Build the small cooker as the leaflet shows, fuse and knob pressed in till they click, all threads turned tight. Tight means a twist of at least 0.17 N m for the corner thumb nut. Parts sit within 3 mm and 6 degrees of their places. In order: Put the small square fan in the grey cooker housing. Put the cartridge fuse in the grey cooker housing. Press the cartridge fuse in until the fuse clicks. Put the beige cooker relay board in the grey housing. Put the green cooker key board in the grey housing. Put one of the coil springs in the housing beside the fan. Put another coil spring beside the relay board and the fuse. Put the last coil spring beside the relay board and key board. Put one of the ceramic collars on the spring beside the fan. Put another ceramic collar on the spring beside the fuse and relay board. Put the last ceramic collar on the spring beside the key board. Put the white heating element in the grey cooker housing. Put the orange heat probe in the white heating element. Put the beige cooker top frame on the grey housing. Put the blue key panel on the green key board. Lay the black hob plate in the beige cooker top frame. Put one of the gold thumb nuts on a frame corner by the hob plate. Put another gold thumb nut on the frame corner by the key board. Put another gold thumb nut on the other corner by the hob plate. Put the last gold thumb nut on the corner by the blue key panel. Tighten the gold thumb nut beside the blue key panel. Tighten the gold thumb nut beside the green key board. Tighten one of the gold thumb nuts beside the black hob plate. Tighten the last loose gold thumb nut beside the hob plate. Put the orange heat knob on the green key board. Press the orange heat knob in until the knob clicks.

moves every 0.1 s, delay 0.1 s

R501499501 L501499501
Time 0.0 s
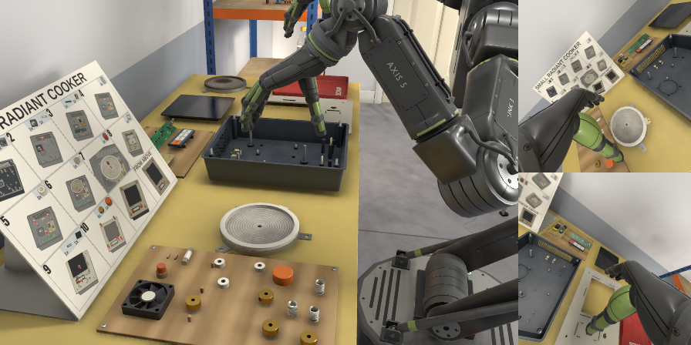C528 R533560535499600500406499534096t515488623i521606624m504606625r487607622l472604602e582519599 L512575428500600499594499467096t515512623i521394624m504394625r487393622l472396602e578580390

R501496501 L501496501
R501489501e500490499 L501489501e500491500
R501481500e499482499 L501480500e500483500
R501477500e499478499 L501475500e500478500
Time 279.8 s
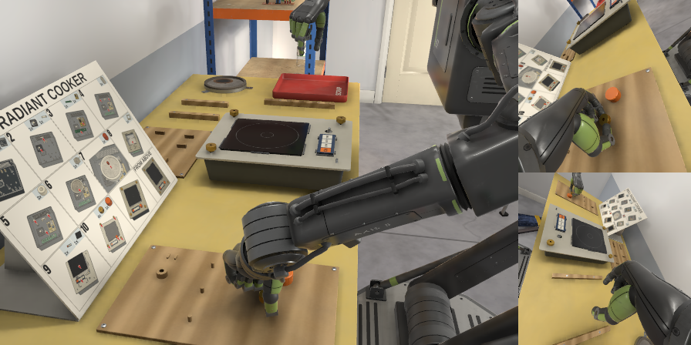C528 R536577569500600501431501428032t515514625i515579626m506544575r490540567l478539560e623535606 L503627381500600500522500402008t518470606i518439608m507456571r490460563l479461557e568542344

L502486502501501500500m500500497
L503482506501503500500m500500497r500500497l500500498
L508484519500507500500m500500497r500500497l500500498
L514488534500511500500
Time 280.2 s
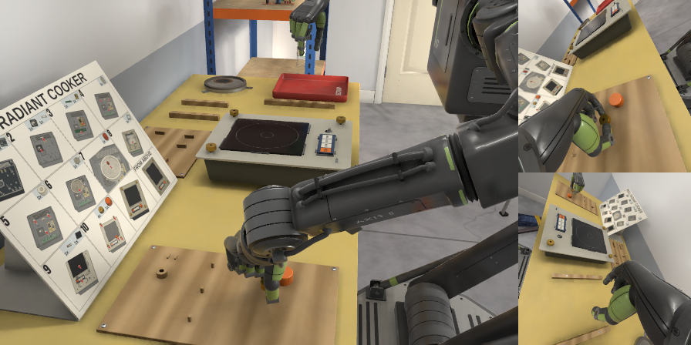C528 R536577569500600501431501428032t515514625i515579626m506544575r490540567l478539560e623535606 L504621383500600501519501402007t518469607i518439608m507456567r490460560l479460554e569540344

L519489544500515500500m500500497r500499498l500499498
L521489548500517500500
L522489549500518500500
L522489549500518500500m500499498r499499499l500499499e484503505
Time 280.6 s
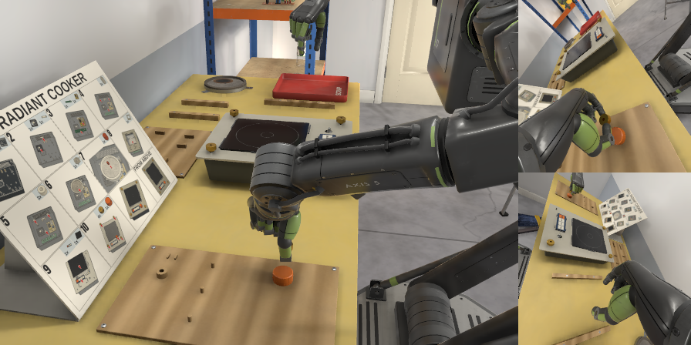C528 R536577569500600501431501428032t515514625i515579626m506544575r490540567l478539560e623535606 L512617402500600500496500400007t518469607i518439608m507456564r491459558l479459552e568540344

L522489549500517500500e480503508
L521489549500517500500
L522490549500517499500r500499499
L522490549501518499500
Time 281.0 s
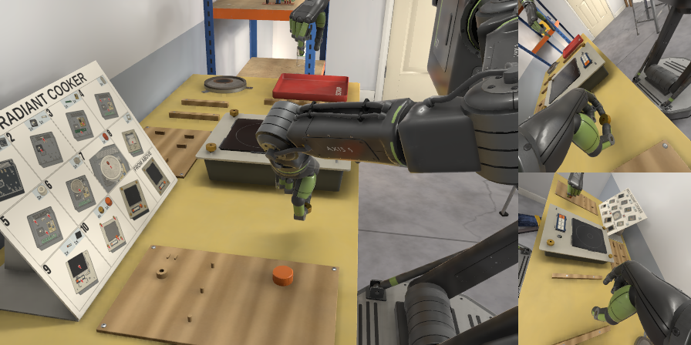C528 R536577569500600501431501428032t515514625i515579626m506544575r490540567l478539560e623535606 L521612423499600500470499405008t518469607i518439608m507455563r490458557l478458551e560542347

L522490549501518500500
L522489548500517500500e463507526
L522489548500517500500e461504530
L522489548500517500500
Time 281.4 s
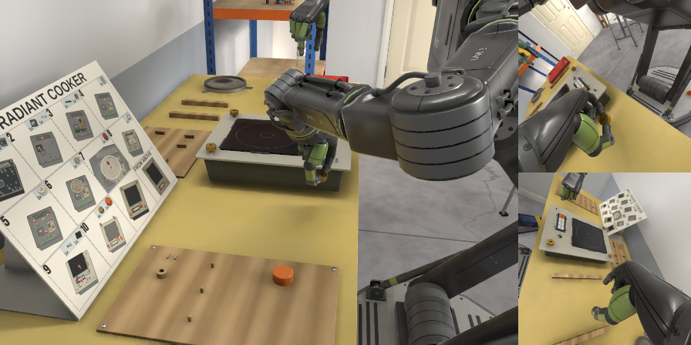C528 R536577569500600501431501428032t515514625i515579626m506544575r490540567l478539560e623535606 L531608444500600500446500416008t518469607i518439608m507455563r490458556l478458551e546546356

L520490544500516500500
L518492539500514500500
L513499528501510500500
L508506516501506500500
